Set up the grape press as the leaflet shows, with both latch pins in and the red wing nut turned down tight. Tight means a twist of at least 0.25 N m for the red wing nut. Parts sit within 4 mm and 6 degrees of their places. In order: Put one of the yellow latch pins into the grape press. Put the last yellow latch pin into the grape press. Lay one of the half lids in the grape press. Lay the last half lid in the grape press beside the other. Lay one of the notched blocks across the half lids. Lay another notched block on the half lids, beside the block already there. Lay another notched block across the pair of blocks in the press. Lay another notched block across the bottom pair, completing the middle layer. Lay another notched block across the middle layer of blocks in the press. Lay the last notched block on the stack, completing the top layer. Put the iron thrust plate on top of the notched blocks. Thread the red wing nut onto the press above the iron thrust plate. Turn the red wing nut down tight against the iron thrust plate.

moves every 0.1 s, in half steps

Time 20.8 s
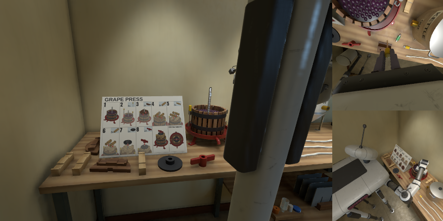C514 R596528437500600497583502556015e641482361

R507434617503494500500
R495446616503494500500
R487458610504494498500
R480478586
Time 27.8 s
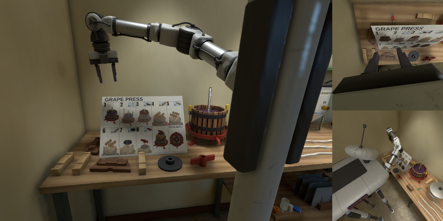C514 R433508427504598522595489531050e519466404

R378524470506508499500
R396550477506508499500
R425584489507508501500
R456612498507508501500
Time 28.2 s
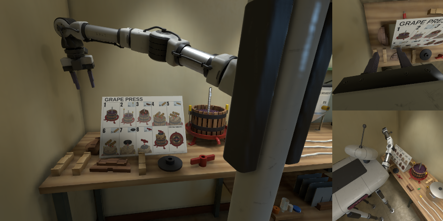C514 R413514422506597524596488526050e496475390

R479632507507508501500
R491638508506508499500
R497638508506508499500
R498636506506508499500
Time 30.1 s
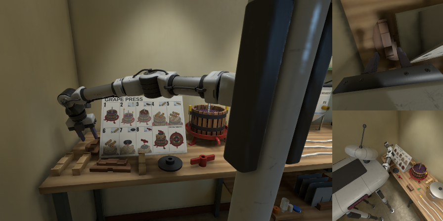C514 R409579427511594532598485511050e489506390

R507550521
R506544518
R504536514
R502522507
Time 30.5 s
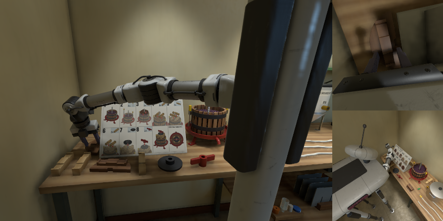C514 R410587430511594532598485511050e489511389

hold
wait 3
R500500500500500500460
R500500500500500500460
R500500500500500500460
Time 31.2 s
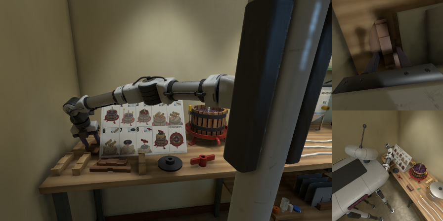C514 R410588430511594532598485512050e489512389

hold
R500500500500500500460
R500500500500500500467
hold
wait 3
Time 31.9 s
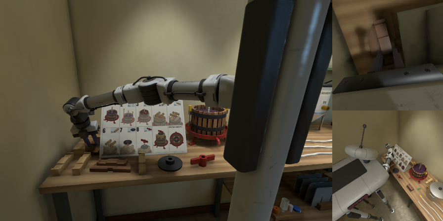C514 R410588430511594532598485511028e489512389

R500480500
R501454498
R499418494500494500500
R500396490500486500500
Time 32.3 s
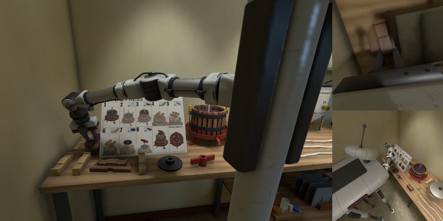C514 R410580429511594532598485513028e491507392

R498376486502480501500
R499370482500476500500
R499368479500476500500
R499368479500474500500
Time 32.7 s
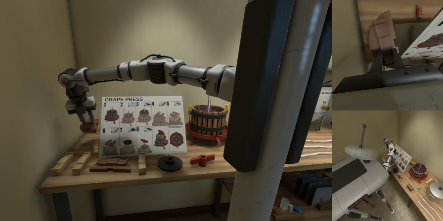C514 R410555426505594534595485528028e496491396

R502368481500474500500
R506368479500474500500
R522372485500472500500
R544382489500468500500
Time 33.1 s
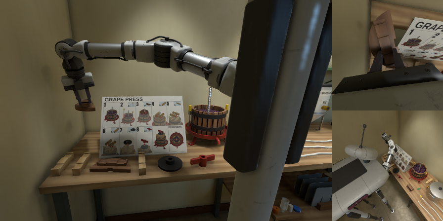C514 R411528422498594534588485545028e502477397

R577406499500468500500e594454549
R601432508500468500500e617474561
R620464518500470500500e633494567
R628486522500472500500e639514563
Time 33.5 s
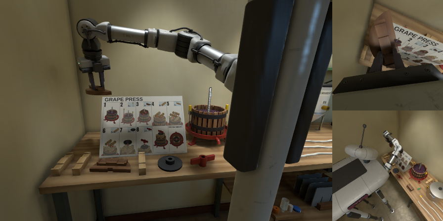C514 R426514422491594533577485562028e525470408

R632500523500474500500e642522553
R631504524498476499500
R631504524498476499500
R630504523498476499500
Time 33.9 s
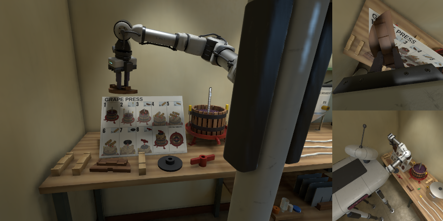C514 R456513427485594531563485576028e553473416

R632504523500474500500
R632504523500474500500
R631504524498476499500e638542484
R631504524498476499500e634534468
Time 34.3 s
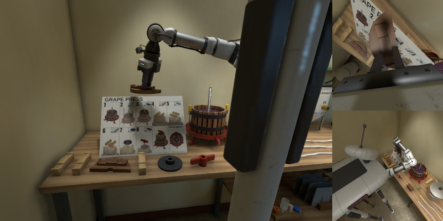C514 R482514431479594528548485586028e582479415

R631506524497476500500e633534457
R632504523499476502500
R631502521500476500500
R630504523500474500500
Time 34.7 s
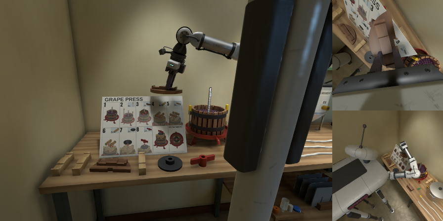C514 R505514435475594524535486593028e607486405

R630504523498474499500
R631504521498476499500
R631502521500476500500
R631502521500476500500
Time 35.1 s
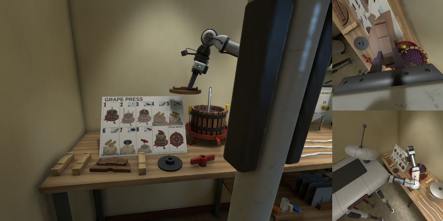C514 R535515440471594518516486598028e625497392

R630502523500474500500
R628508522500474497500
R620526526500478497500e539526444
R606548527500480500500e535518446
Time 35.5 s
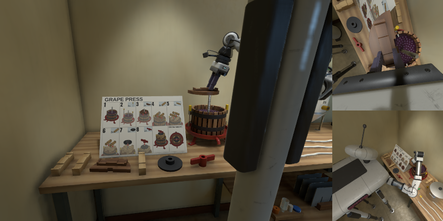C514 R557516444469594513500487599028e634504380

R579574529500486500500e521536463
R552590528500492500500e511552476
R523582523
R506558515501498498500
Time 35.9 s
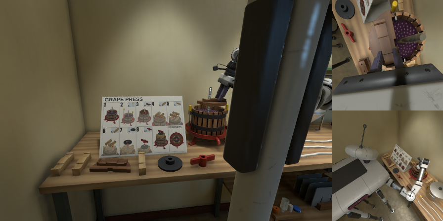C514 R572533450467594510492487599028e637512374

R501532506
hold
hold
hold
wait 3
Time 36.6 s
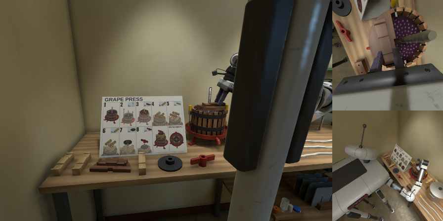C514 R572537450468594510491486599028e637514374

R497500510499500502500
R495502519
R496506522
R498510519
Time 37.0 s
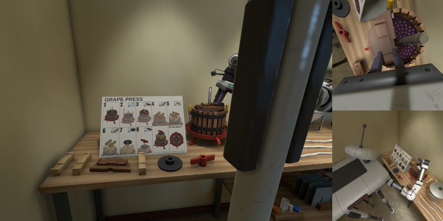C514 R571538454468594509491487599028e636514376

R499514512
R499520504
R500526500
R500528500
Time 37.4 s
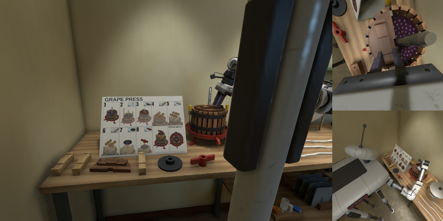C514 R571543455468594510491487599028e635516377

R500526500
R500522500
R501514498
hold
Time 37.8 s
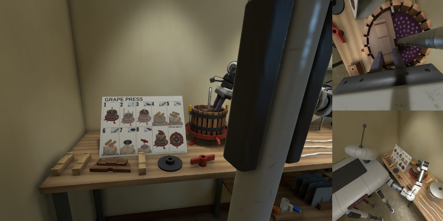C514 R571547455468594510491487599028e636518376

hold
hold
R500500500498500499510
hold
hold
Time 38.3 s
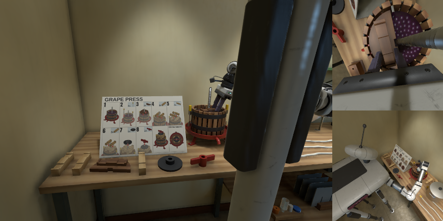C514 R571547455468594509491487599038e635518376

hold
R500496500
R506482499
R512462494500500500511
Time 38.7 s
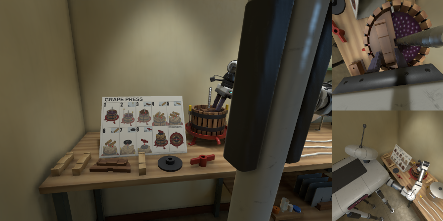C514 R572545455468594509491488599045e635517376

R520444480
R520436465500502500500
R497448449
R466470440497502500500
